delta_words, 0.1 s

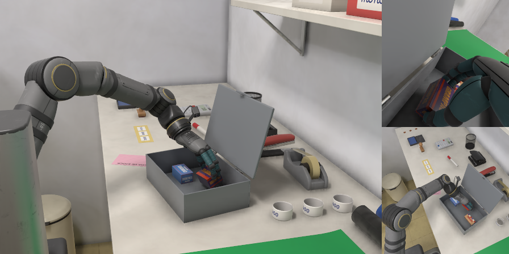R 47 464 991, 38 93 -1, 42 -18 -89, 52, tips 13 7 104, 18 72 106, 4 72 105. Camera 516, 0 33 94, 100 0 0

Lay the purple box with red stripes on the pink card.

R up 46 away 1 close 16t501511500i500494500m500495499
